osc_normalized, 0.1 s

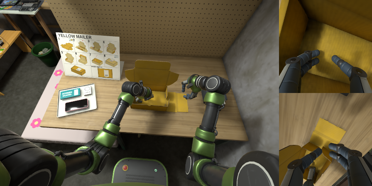R 534 -232 142, 11 14 -98, -85 -50 -17, 16, tips 0 -17 146, 12 16 147, -12 16 147. L 537 6 26, 20 0 -98, 23 -97 5, 30, tips 0 24 146, 12 -23 147, -12 -23 147. Base. Camera 101 4 829, 51 4 -86, 7 -100 0

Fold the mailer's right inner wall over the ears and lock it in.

[0.010, -0.080, -0.135, -0.012, 0.041, -0.060, 0.74, 0.000, 0.000, 0.000, 0.000, 0.000, 0.000, 0.000, 0.000, 0.000, -0.003, 0.000, -0.012, 0.000, 0.000, 0.000, 0.53, 0.000, 0.000, 0.000, 0.000, 0.000, 0.000, 0.000, 0.000, 0.000, 0.000, 0.000, 0.000]
